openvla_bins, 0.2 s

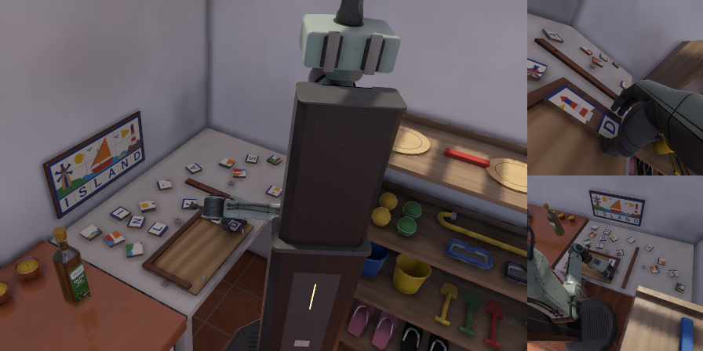R -113 174 1618, 2 68 73, 46 -65 60, 62, tips 20 16 148, 31 97 150, 8 98 150, -13 49 74. Base. Camera 1145, 8 -80 -59

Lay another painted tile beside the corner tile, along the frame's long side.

128 122 125 126 127 129 148 128 127 128 128 128 128 128 128 128 128 128 130 128 128 128
